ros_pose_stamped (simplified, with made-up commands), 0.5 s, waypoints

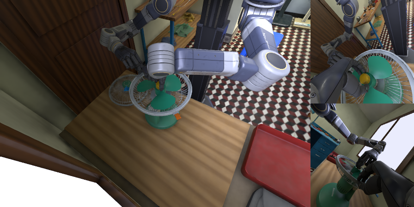R 432 -134 233, 17 63 -76, 19 73 65, 0, tips 15 41 123, 24 52 124, 6 53 124, -10 42 60, -22 40 54. L 465 -1 249, 0 0 -100, 66 75 0, 35, tips 15 -22 124, 24 -72 126, 7 -71 125, -10 -41 66, -22 -40 59. Base. Camera 788 240 686, -44 -38 -82, -56 82 -8
right_pose: {position: {x: 0.4318, y: -0.1335, z: 0.2327}, orientation: {x: 0.121, y: 0.929, z: 0.346, w: 0.045}}
right_gripper: {position: 0.0000}
right_thumb: {thumb_x: 0.0147, thumb_y: 0.0412, thumb_z: 0.1232}
right_index: {index_x: 0.0237, index_y: 0.0523, index_z: 0.1245}
right_middle: {middle_x: 0.0061, middle_y: 0.0531, middle_z: 0.1242}
right_ring: {ring_x: -0.0102, ring_y: 0.0417, ring_z: 0.0599}
right_little: {little_x: -0.0218, little_y: 0.0399, little_z: 0.0545}
left_pose: {position: {x: 0.4647, y: -0.0015, z: 0.2487}, orientation: {x: 0.355, y: 0.935, z: 0.000, w: 0.000}}
left_gripper: {position: 0.0346}
left_thumb: {thumb_x: 0.0150, thumb_y: -0.0220, thumb_z: 0.1243}
left_index: {index_x: 0.0237, index_y: -0.0719, index_z: 0.1256}
left_middle: {middle_x: 0.0065, middle_y: -0.0714, middle_z: 0.1248}
left_ring: {ring_x: -0.0098, ring_y: -0.0406, ring_z: 0.0657}
left_little: {little_x: -0.0219, little_y: -0.0397, little_z: 0.0590}
base: {forward: 0.0000, left: 0.0000, turn_left: 0.000}

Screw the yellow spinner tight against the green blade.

right_pose: {position: {x: 0.4315, y: -0.1313, z: 0.2264}, orientation: {x: 0.121, y: 0.931, z: 0.342, w: 0.045}}
right_thumb: {thumb_x: 0.0146, thumb_y: 0.0406, thumb_z: 0.1230}
right_index: {index_x: 0.0238, index_y: 0.0524, index_z: 0.1245}
right_middle: {middle_x: 0.0061, middle_y: 0.0527, middle_z: 0.1240}
right_ring: {ring_x: -0.0102, ring_y: 0.0410, ring_z: 0.0614}
right_little: {little_x: -0.0217, little_y: 0.0396, little_z: 0.0549}
left_pose: {position: {x: 0.4643, y: 0.0004, z: 0.2566}, orientation: {x: 0.355, y: 0.935, z: -0.001, w: 0.005}}
left_gripper: {position: 0.0371}
left_thumb: {thumb_x: 0.0149, thumb_y: -0.0180, thumb_z: 0.1243}
left_index: {index_x: 0.0237, index_y: -0.0753, index_z: 0.1256}
left_middle: {middle_x: 0.0065, middle_y: -0.0754, middle_z: 0.1253}
left_ring: {ring_x: -0.0098, ring_y: -0.0398, ring_z: 0.0657}
left_little: {little_x: -0.0209, little_y: -0.0387, little_z: 0.0600}
